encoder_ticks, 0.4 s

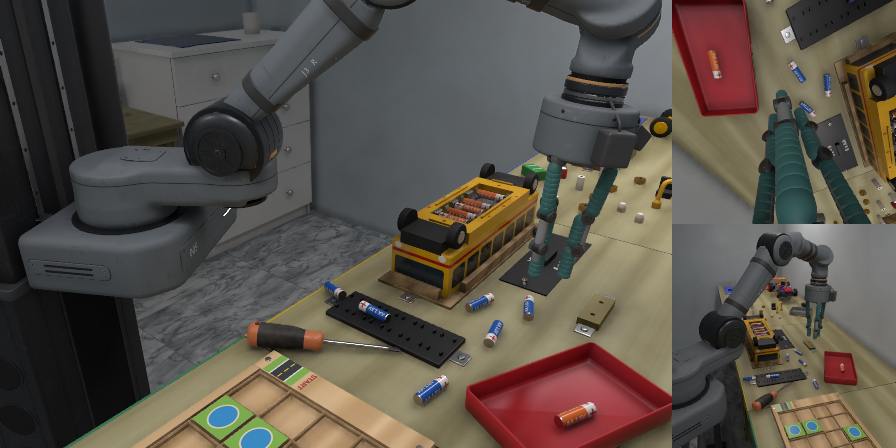R joints -6 8 37 72 -30 91 76, 620 -13 129, -9 -6 -99, -97 24 8, 28. Torso joints 660. Base. Camera 467 -644 461, -16 89 -42, 98 17 0
1980,2137,2467,2870,1702,3083,2909,28,660,0,0,2048

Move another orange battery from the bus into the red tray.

1907,2029,2467,2832,1642,3193,2717,28,660,0,0,2048
